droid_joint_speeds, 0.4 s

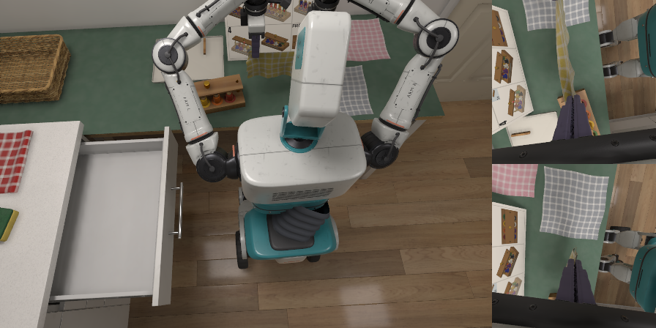R joints 144 22 -115 83 -42 96 -34, 423 -115 253, 0 1 -100, -100 7 0, 2. L joints 128 19 -93 76 124 -107 -32, 435 79 253, 0 -1 -100, -100 6 0, 2. Torso joints 204. Base. Camera -300 164 1002, 40 -2 -92, -9 -100 -2

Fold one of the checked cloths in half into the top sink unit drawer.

[0.00, 0.00, 0.00, 0.00, 0.00, 0.00, 0.00, 1.00, 0.00, 0.00, 0.00, 0.00, 0.00, 0.00, 0.00, 1.00, 0.000, 0.000, 0.000, 0.000]
